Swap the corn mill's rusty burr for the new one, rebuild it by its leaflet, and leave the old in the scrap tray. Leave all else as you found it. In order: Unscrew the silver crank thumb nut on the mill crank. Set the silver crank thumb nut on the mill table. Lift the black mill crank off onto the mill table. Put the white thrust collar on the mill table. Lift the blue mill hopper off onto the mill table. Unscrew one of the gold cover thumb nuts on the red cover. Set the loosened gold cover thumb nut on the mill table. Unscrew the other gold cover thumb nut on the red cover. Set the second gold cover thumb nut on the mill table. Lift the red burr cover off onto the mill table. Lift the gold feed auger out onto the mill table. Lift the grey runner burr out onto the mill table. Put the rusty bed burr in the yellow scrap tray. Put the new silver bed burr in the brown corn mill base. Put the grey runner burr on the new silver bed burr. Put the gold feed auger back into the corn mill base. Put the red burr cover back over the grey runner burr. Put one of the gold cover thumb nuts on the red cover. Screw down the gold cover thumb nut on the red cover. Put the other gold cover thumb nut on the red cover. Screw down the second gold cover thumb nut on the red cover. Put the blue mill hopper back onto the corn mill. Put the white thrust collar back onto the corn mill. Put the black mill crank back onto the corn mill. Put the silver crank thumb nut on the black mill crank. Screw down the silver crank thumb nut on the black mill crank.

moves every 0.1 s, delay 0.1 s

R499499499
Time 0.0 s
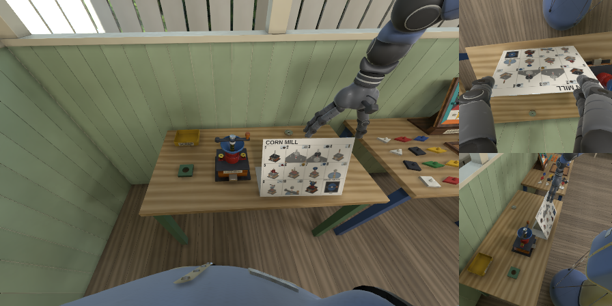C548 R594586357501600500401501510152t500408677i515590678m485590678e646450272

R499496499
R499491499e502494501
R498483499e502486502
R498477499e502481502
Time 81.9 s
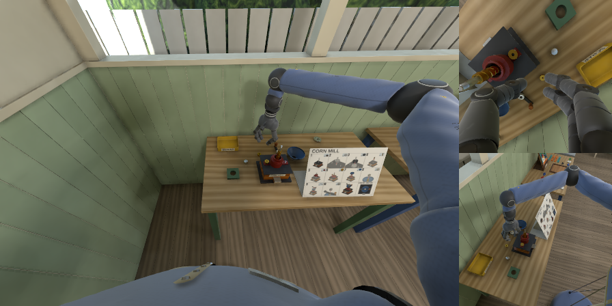C548 R551652415500600501428499570032t500472677i515526678m485526678e628550345

R491515453498532500500e509481494
R491531455498530501500e503482497
R495539471499520501500e497489501
R498540488499508501500e494507504
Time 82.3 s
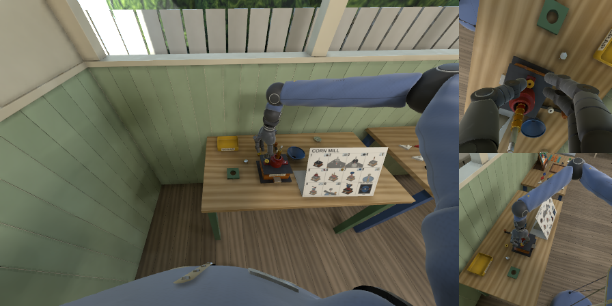C548 R548661397501600501466499594032t500472677i515526678m485526678e632540343

R499536497499502501500e495518504
R499527498e497518502
R499514498e500513500
R500504498
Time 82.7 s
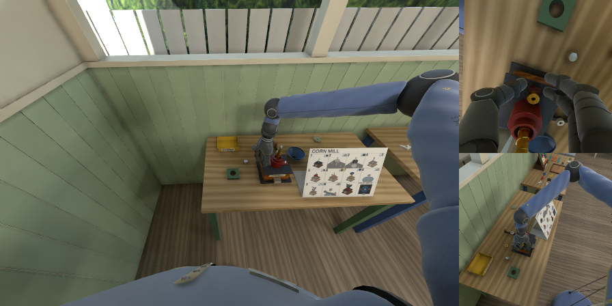C548 R548675395500600500470500595032t500472677i515526678m485526678e630543344

hold
hold
R499500507
R501501514500499500500
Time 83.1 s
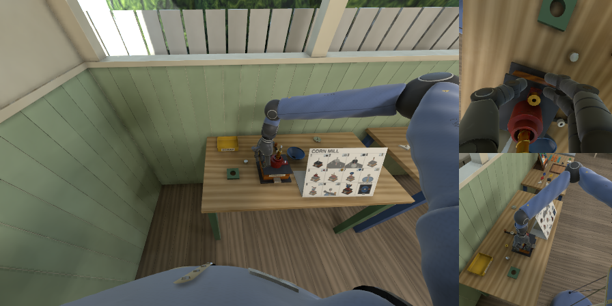C548 R548676396500600500470500595032t500472677i515526678m485526678e630545344

R507500515
R514499513
R516498507
R517499504
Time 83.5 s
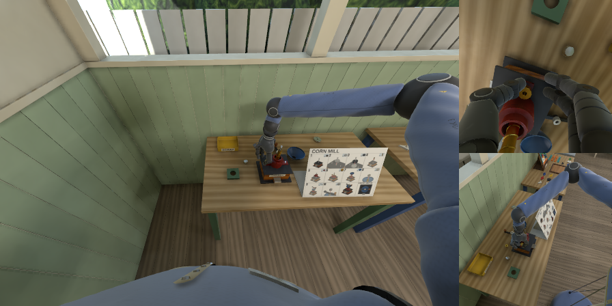C548 R551677402499600499469500595036t500467678i515526678m485526678e630546344

R519500503t500508498
R517500500501499499500t500512497
R511499483t500513497
R504498467t500511497e517495488
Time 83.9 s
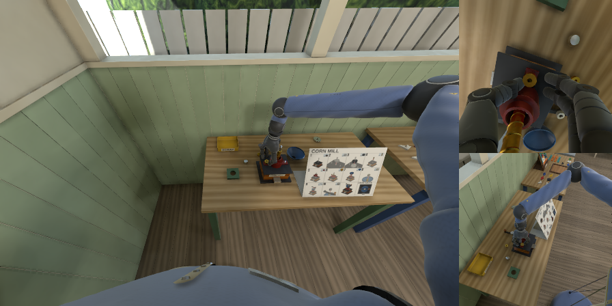C548 R558677401500600500469500595034t500469677i515526678m485526678e634546342

R495497471t500504499
R486497483t500498501
R480499487t500496501i500489498
R477499487t500496501i500490498m500488498
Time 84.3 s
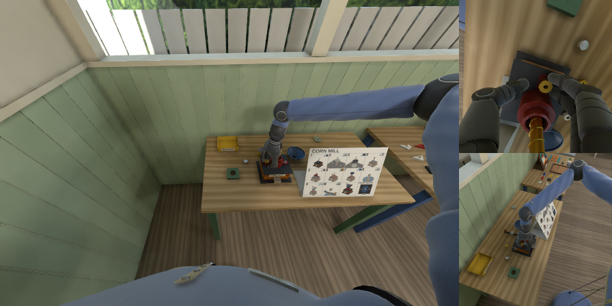C548 R556676392500600501469499595037t500475676i515530679m485540680e637544339

R476499487i500497500m500480497
R479499492i500501500m500477495
R488499515m500481495e486503510
R499500537m500497499e484501511
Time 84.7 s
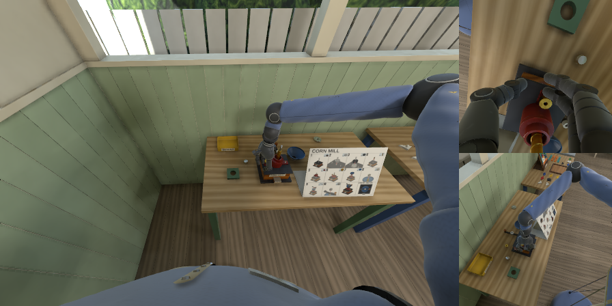C548 R548676390500600501469500595029t500472676i515526678m485523677e633545342

R508500536m500505501e491500507
R514499521m500507502e502499500
R515498508
R518498504
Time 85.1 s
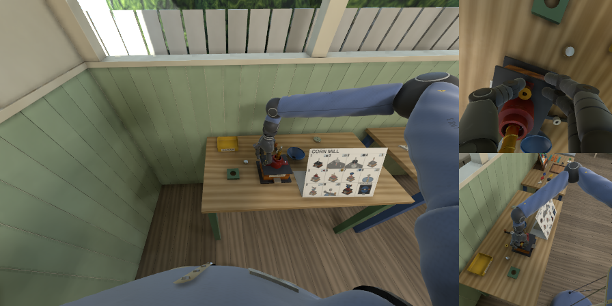C548 R551677401500600499469501595036t500467677i515527678m485525677e630546344

R519499503t500508499
R516499499t500512498
R510499483t500513497
R503498467t500510497
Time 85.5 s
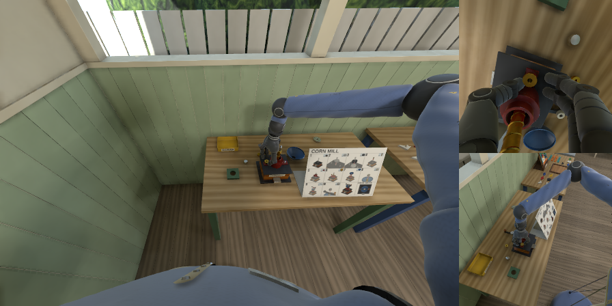C548 R558677401500600500469500595033t500470677i515527678m485526678e633546342

R494497471t500504499e510500493
R486497482t500498501i500495499e497500502
R480499488t500496501i500489498e491501507
R477500487t500496501i500490498m500487498
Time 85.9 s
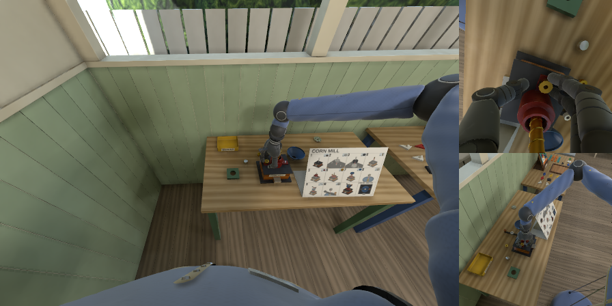C548 R556676392500600501469499595037t500475676i515530678m485540680e637545339

R477500486i500497500m500481497
R479499492i500501500m500478496
R489499516m500482496
R499500537m500497499
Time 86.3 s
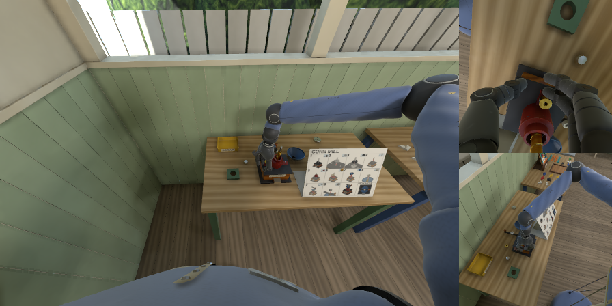C548 R548677390500600501469500595029t500472676i515525678m485523677e633546342

R508500534m500505501e491500506
R514499520
R515498508
R518497505m500502501
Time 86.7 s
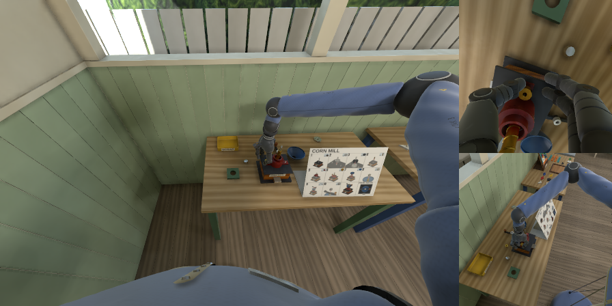C548 R552676401500600499469501595036t500467678i515526678m485525677e630545344

R518498503t500508498
R516499500t500512497
R510499483t500513497
R504497467t500511498
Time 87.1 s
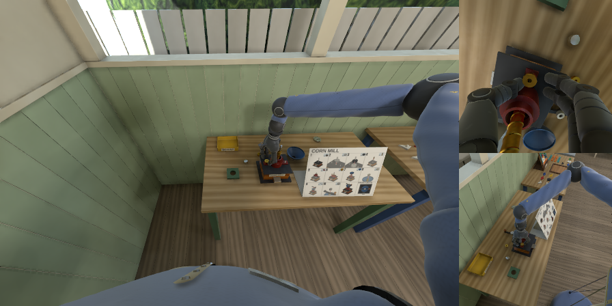C548 R558677401500600500469500595034t500470677i515526678m485527678e633545342

R494497471t500504500
R486498483t500498501e496498503
R480499487t500496501i500489498
R477499487t500496501i500491499m500488498
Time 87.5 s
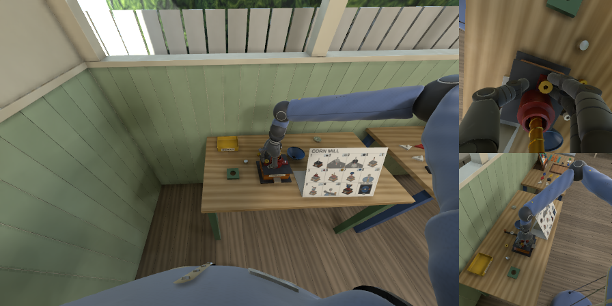C548 R556676392500600501469499595037t500475676i515530678m485540680e637545339

R477500486i500497500m500481496
R479500491i500501500m500478495
R489499507m500482495
R498499521m500497500
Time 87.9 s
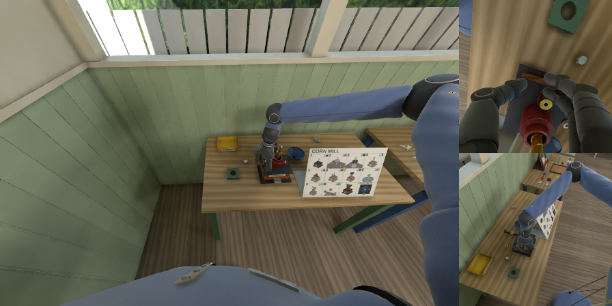C548 R548677389500600501469500595029t500472677i515526678m485523677e633546342

R501500517m500504502e494501504
R500500506m500506502e498498502
Rm500504501
R498496499
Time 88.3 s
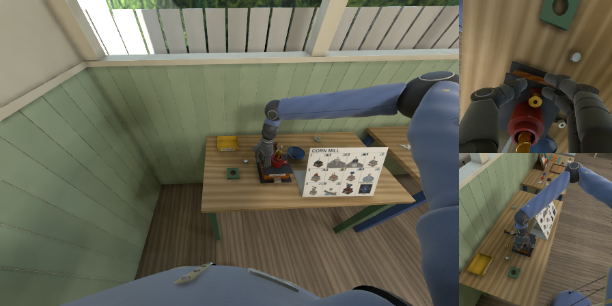C548 R549676395500600500469500595030t500472677i515527678m485525678e630545344

hold
Rm500501500
R499499504
R499498513
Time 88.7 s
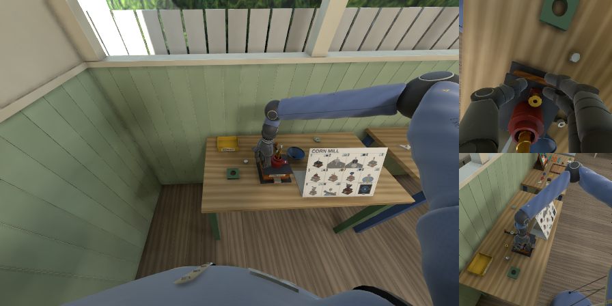C548 R548676395500600500469500595031t500472677i515527678m485526678e630545344

R503498517
R510498515
R515499510
R516498506
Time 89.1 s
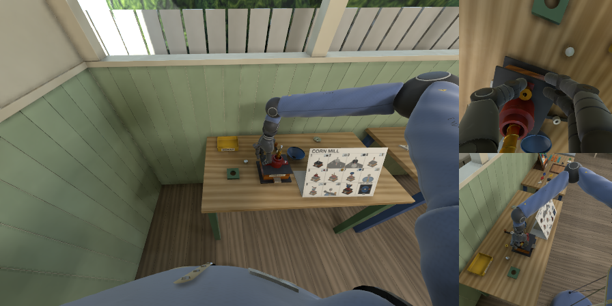C548 R551676401500600500469500595034t500469677i515527678m485526678e629545345

R518499504
R519500503t500511498
R515500492t500514497
R508498473t500513497
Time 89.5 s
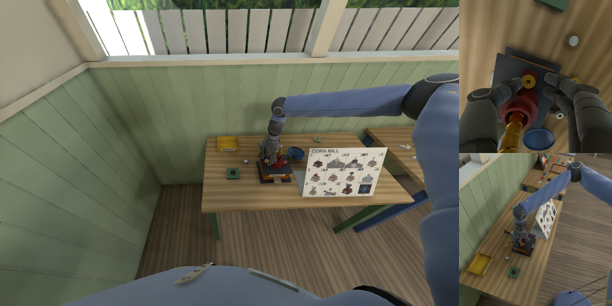C548 R558676402500600500469500595037t500467678i515527678m485526678e633545343

R499497467t500508497e514497490
R490497478t500501500e501497499
R483499487t500496501i500491499
R479500488i500489498m500492499
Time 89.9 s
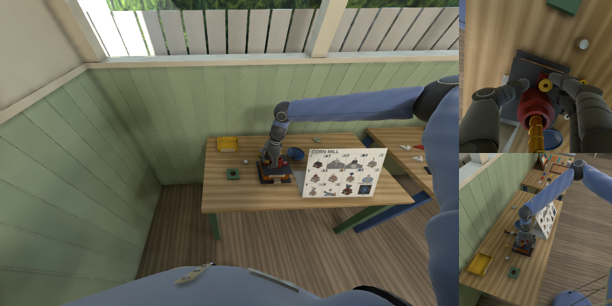C548 R557677393500600501469499595035t500476675i515533679m485537680e638545339

R477500487m500484497
R477500487i500499499m500479496
R483500502i500501500m500479495
R494499528m500490498e484500511
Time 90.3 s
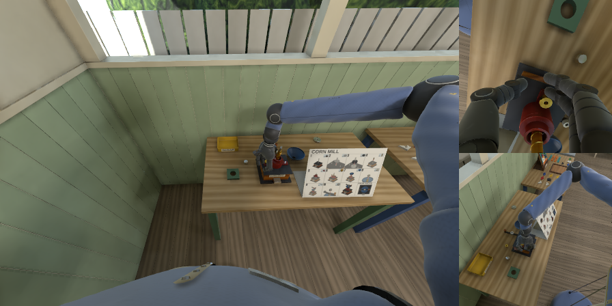C548 R549677389500600501469500595030t500473676i515525677m485526678e634546342

R504500538m500502501e486500509
R511499528m500506502e497500503
R515498514t500499500
R516497506
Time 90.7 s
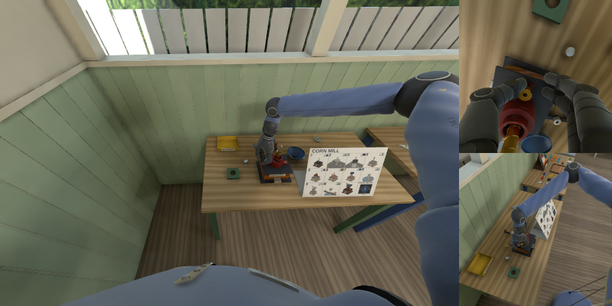C548 R551677401500600499469501595033t500469677i515526678m485524678e629546344

R519498504t500506499
R518499503t500511498m500501500
R514499492t500514497
R507498473t500514497e519499487
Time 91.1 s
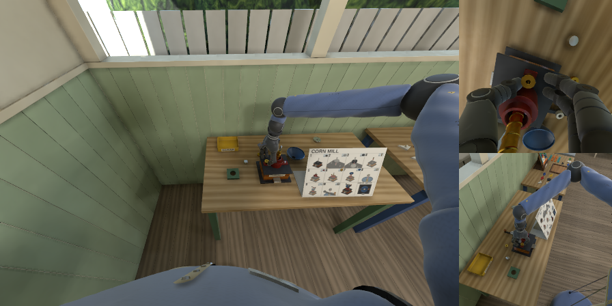C548 R558677402500600500469500595036t500467678i515526678m485526678e633546343

R499497467e516498489
R490497477t500501500e504501499
R484499486t500496501e493502505
R479500488t500495501i500490498m500492498
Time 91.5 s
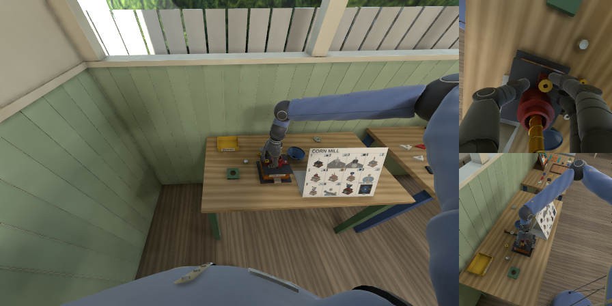C548 R557676393500600501469499595035t500477675i515532679m485537680e638545339

R477500487t500496501m500484497
R476500487i500499500m500479497
R483499502m500479496
R494499528i500501500m500490498
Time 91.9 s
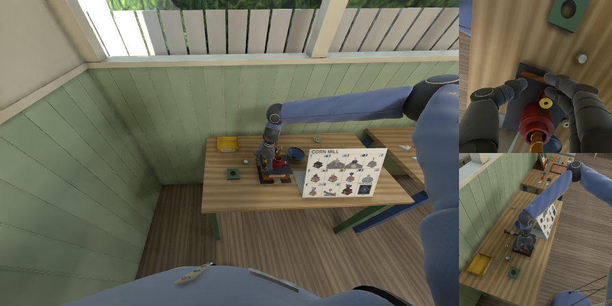C548 R549677389500600501469500595031t500472676i515525678m485526678e634546342

R504500538i500501500m500502500e486500509
R512500528m500506501
R515499514
R515497506m500503501
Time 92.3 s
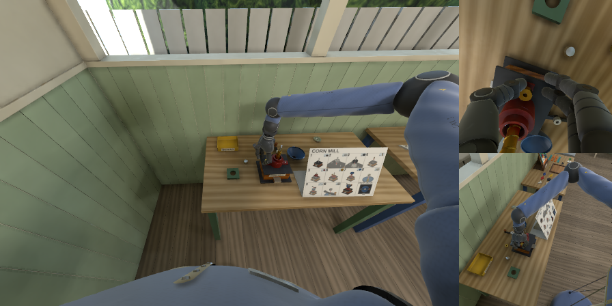C548 R551676401500600499469501595034t500469677i515526678m485525677e629545345

R519498504t500506499
R519499503t500511498
R514499493t500513497
R507498473t500513497
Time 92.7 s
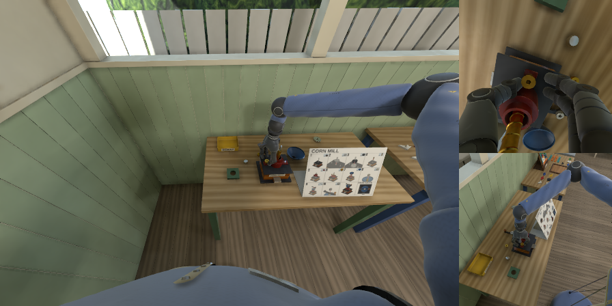C548 R558677402500600500469500595036t500467678i515526678m485527678e633545343

R499497467t500508498
R490497477t500501500e503498498
R484499487t500496501i500492499
R479500488i500489498m500491498
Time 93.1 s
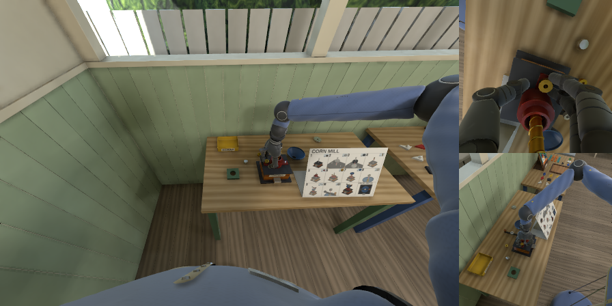C548 R558676393500600501469499595035t500477675i515535680m485534680e638545338

R477500487i500495499m500484497
R477499487i500499499m500479496
R483499498t500499500i500501500m500479495
R494499515m500489497
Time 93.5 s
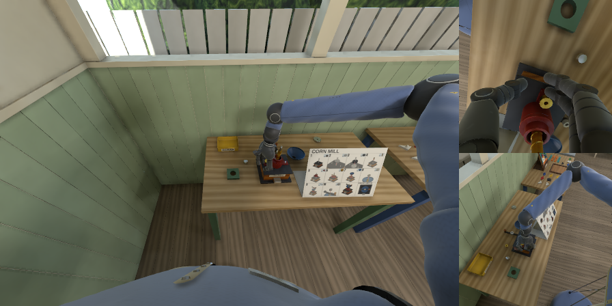C548 R549676389500600501469500595030t500473676i515525678m485526678e634545342

R500500521m500502501e492499506
Rm500506502e496500503
R499499502i500501500m500506502
hold
